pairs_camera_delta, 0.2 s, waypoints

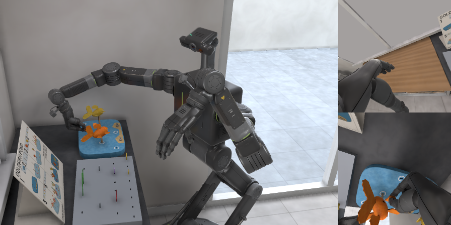R -433 86 1937, 88 43 20, -46 68 57, 0, tips 15 37 124, 17 51 125, 7 45 62, -10 43 56, -22 42 51. L 18 101 1132, -3 89 46, 81 -25 53, 96, tips 15 12 123, 21 -106 124, 4 -106 125, -13 -107 122, -28 -104 102. Base. Camera 1089, 3 -89 -46

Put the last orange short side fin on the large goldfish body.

R: position x=+1 y=+0 z=+0 rotation rx=+0.3 ry=+0.1 rz=-0.1 grip=+1 thumb thumb_x=+3 thumb_y=+14 thumb_z=-5 index index_x=+1 index_y=-7 index_z=-2 middle middle_x=+0 middle_y=+0 middle_z=+0 ring ring_x=+0 ring_y=+0 ring_z=+0 little little_x=+0 little_y=+0 little_z=+0 | L: position x=+0 y=+0 z=+0 rotation rx=+0.0 ry=+0.0 rz=+0.1 | base forward=+0 left=+0 turn_left=+0.0
